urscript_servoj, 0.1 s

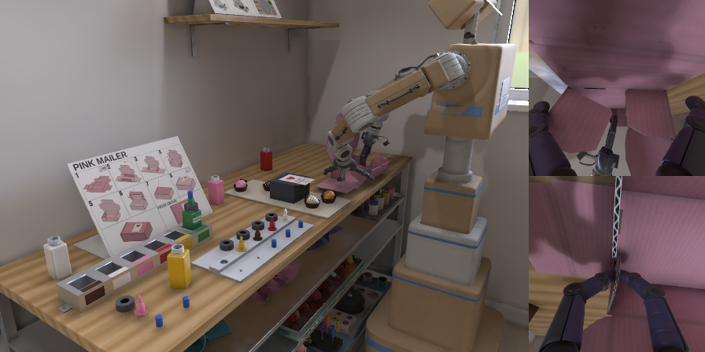R joints 77 5 -107 80 -65 -25 71, 422 -87 44, 26 1 -97, -6 100 0, 0, tips 0 -8 145, 0 5 146. L joints 59 43 -98 88 -24 8 -42, 391 133 32, 14 -69 -71, 98 20 0, 126, tips 0 98 129, 0 -99 131. Torso joints 574. Base. Camera -286 1677 578, 56 -77 -31, -81 -58 -1
servoj([1.3469, 0.0841, -1.8590, 1.3978, -1.1392, -0.4307, 1.2327]) # right
rq_move(255) # right
set_thumb([0.000, -0.008, 0.145]) # right
set_index([0.000, 0.005, 0.146]) # right
servoj([1.0229, 0.7440, -1.7088, 1.5378, -0.4177, 0.1312, -0.7354]) # left
rq_move(0) # left
set_thumb([0.000, 0.098, 0.129]) # left
set_index([0.000, -0.099, 0.131]) # left
set_torso([0.574])
set_base([0.000, 0.000, 0.0000])

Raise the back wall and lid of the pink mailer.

servoj([1.3432, 0.0808, -1.8612, 1.3885, -1.1354, -0.4243, 1.2245]) # right
set_thumb([0.000, 0.012, 0.134]) # right
set_index([0.000, -0.022, 0.129]) # right
servoj([1.0224, 0.7429, -1.7060, 1.5414, -0.4160, 0.1221, -0.7260]) # left
set_thumb([0.000, 0.097, 0.130]) # left
set_index([0.000, -0.097, 0.132]) # left
set_base([0.000, 0.000, -0.0001])
